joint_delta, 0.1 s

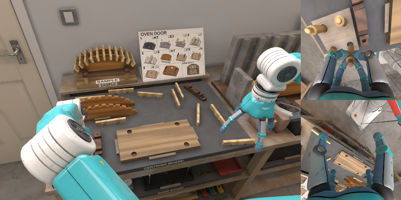R joints 117 28 -68 90 116 -97 0, 354 22 1112, 0 0 -100, 0 100 0, 126, tips 0 -73 123, 72 0 123, 0 72 123, -72 0 123. L joints -60 144 22 72 -35 56 -64, 458 561 906, 3 1 -100, 62 -78 1, 15, tips 0 13 122, 14 0 122, 0 -15 122, -14 0 122. Torso joints 391. Base. Camera -22 353 1551, 76 -8 -64, -8 -100 3

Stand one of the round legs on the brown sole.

R501500501499501499500500 L598460493567437548535486t500472478i462500465m500538465r538500465 T499
